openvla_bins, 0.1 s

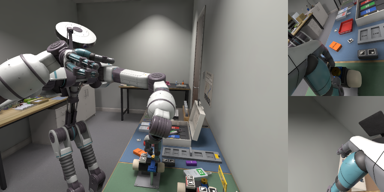R -136 -104 596, 97 21 -11, -18 34 -92, 119, tips 21 -14 152, 30 130 154, 6 130 155. L 45 323 942, 0 97 22, 38 21 -90, 20, tips 25 -30 133, 25 -87 135, 9 -54 89. Base. Camera 626, 0 -97 -22

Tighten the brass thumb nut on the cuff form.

128 128 128 128 128 128 255 128 128 128 128 128 128 128 128 128 129 128 128 128 112 124 43 128 128 128 128 128 128 128 128 129 128 128 128
